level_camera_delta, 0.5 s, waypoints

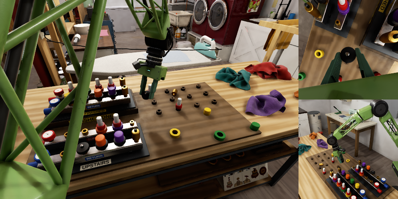R -14 380 548, -22 94 -27, -78 0 62, 39. Base. Camera 1367, 0 59 81, 100 0 0

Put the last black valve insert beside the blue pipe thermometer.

R354472364482507515491
